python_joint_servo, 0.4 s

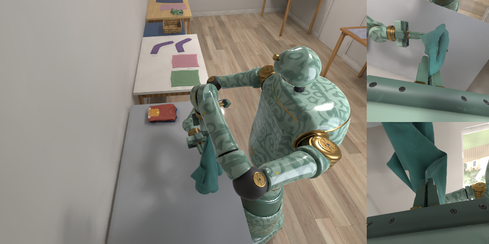R joints 68 33 -98 87 -22 55 -130, 394 26 272, -26 96 -9, -97 -26 -1, 3. L joints 104 28 -69 97 160 -135 -49, 407 89 509, -7 -16 -98, -10 98 -15, 3. Torso joints 446. Base. Camera 502 662 1135, -1 -71 -70, -100 5 -4
right.servo_j([1.188, 0.573, -1.704, 1.511, -0.385, 0.962, -2.270])
right.gripper.move(0.003)
left.servo_j([1.807, 0.488, -1.205, 1.690, 2.801, -2.357, -0.847])
left.gripper.move(0.003)
torso.move(0.446)
base.move(0.000, 0.000, 0.000)

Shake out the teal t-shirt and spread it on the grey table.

right.servo_j([1.210, 0.597, -1.712, 1.542, -0.388, 0.939, -2.242])
right.gripper.move(0.000)
left.servo_j([1.805, 0.500, -1.191, 1.708, 2.796, -2.358, -0.860])
left.gripper.move(0.000)
